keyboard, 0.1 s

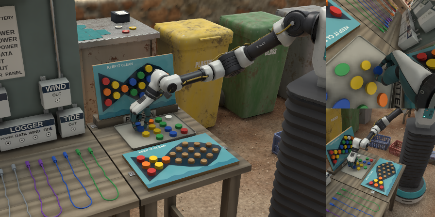R -93 825 1524, 0 100 0, -89 0 -45, 14, tips 15 27 125, 15 68 125, 6 44 73, -10 40 65, -21 39 59. Base. Camera 850, 0 44 90, 100 -1 0

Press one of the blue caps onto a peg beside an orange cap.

> d5 r7 s9 x14 ring 0 0 -1
